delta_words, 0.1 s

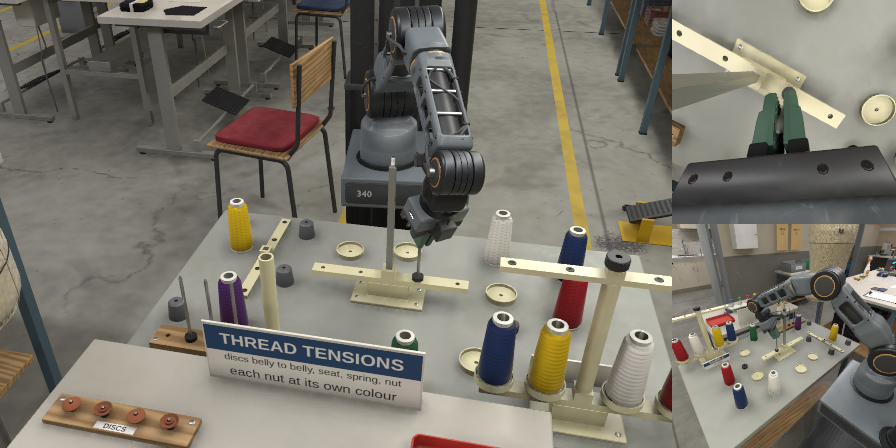R 145 632 964, -19 89 42, 91 0 41, 5. Camera 1566, -1 53 85, 100 2 0

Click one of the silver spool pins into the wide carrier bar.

R up 4 tipaway 0 close 5
